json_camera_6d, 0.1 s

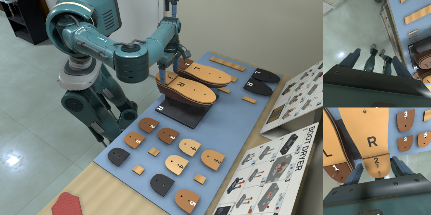R 33 -133 988, 1 72 70, -56 58 -59, 85. L 44 -477 1213, 2 71 70, 29 67 -68, 92. Base. Camera 786, 0 -72 -70
{"right": {"position": [0.033, -0.133, 0.988], "rotation": [0.826, 0.385, -0.412, -0.564, 0.579, -0.589], "gripper": 0.085}, "left": {"position": [0.044, -0.477, 1.213], "rotation": [0.958, -0.213, 0.194, 0.287, 0.672, -0.683], "gripper": 0.092}, "base": [0.000, 0.000, 0.000]}

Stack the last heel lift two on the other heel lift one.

{"right": {"position": [0.040, -0.136, 0.965], "rotation": [0.825, 0.384, -0.414, -0.565, 0.579, -0.588], "gripper": 0.085}, "left": {"position": [0.044, -0.477, 1.213], "rotation": [0.958, -0.214, 0.193, 0.288, 0.672, -0.683], "gripper": 0.092}, "base": [0.000, 0.000, 0.000]}
